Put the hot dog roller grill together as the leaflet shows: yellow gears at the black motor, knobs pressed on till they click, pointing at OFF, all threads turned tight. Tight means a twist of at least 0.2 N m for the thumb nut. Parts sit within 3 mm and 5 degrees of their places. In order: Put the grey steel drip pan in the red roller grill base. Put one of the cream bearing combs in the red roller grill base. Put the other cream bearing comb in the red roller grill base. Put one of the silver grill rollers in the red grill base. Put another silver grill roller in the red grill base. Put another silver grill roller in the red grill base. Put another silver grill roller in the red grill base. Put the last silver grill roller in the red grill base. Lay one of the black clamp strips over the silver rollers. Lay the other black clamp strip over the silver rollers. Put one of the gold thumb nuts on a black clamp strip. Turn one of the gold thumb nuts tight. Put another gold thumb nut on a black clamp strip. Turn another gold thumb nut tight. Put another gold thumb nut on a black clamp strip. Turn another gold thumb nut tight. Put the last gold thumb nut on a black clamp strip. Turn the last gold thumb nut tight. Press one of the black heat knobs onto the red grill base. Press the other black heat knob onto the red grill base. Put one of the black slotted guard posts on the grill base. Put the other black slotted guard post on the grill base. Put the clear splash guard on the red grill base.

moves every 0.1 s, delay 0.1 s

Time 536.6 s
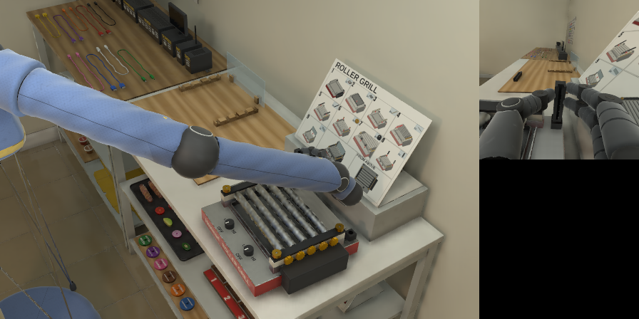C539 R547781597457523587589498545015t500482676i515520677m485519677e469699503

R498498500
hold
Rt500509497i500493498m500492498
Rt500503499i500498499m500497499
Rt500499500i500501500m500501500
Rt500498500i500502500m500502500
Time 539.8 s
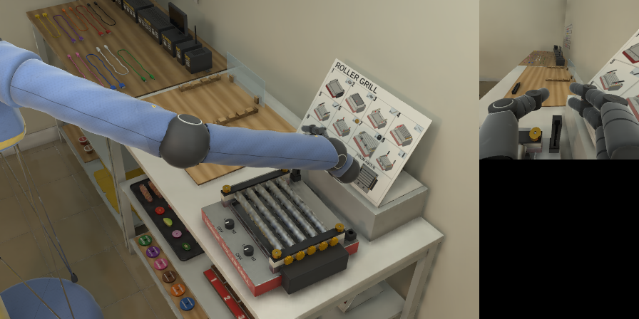C539 R543763604460523589591498541035t500471677i515528678m485528678e461687507

B528557479
B528556480
B526552481
B523546483
B519538486
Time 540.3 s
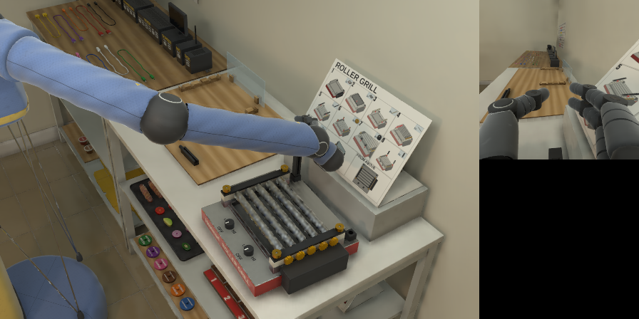C539 R539763617467523592594498534035t500471677i515528678m485528678e449688525

B514529490
B508517494
hold
hold
hold
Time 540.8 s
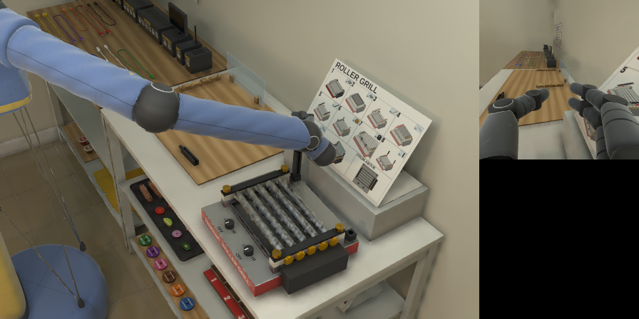C539 R537763621470523592595498532035t500471677i515528678m485528678e446688531

hold
hold
hold
hold
hold
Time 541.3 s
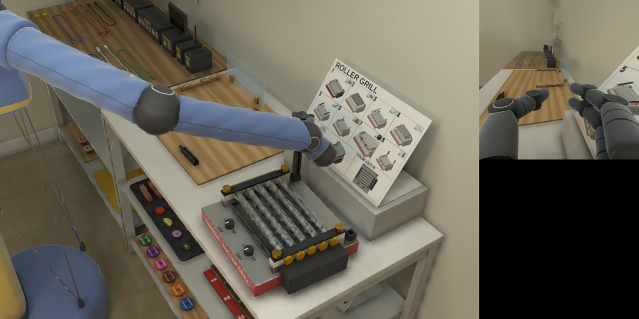C539 R537763622470523592595498532035t500471677i515528678m485528678e446688531

hold
hold
R489502503500497488500t500499500i500501500m500501500
R479506506499493476500
R472508506499490468500
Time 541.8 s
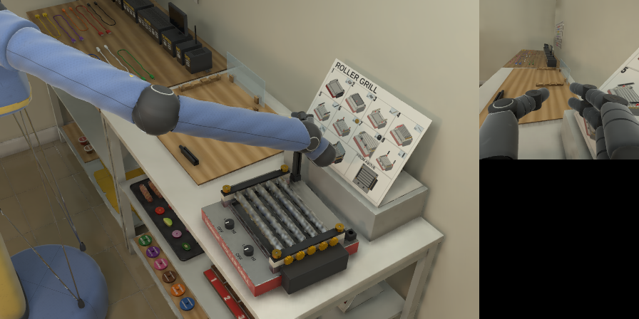C539 R535764621470527591593487535036t500470677i515528678m485528678e444684526

R470510506499488465500
R469511506499486464500
R469512507498484464500
R470512507498483465500
R470511507498481467500
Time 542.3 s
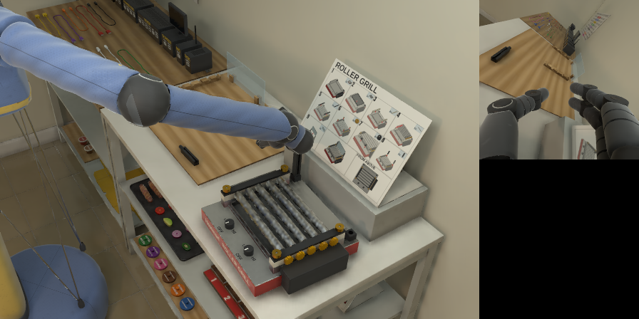C539 R519772625472547583554436555037t500470677i515529678m485529678e441668518

R469511507497479468500
R469512507497478468500e501484499
R469512507497477469500e496498497
R469512506497475470500e496508494
R469512507497474471500e497507496
